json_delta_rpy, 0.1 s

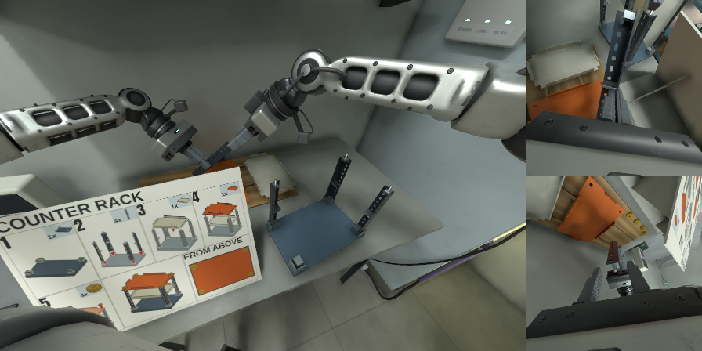R 459 161 283, 0 71 -70, -100 0 0, 44. L 449 261 195, 0 -70 -71, -100 0 0, 1. Base. Camera 120 19 511, 70 17 -69, 23 -97 0

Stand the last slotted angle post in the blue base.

{"right": {"position": {"x": 0.0, "y": 7.9, "z": -7.4}}, "left": {"grip": 0.00}}
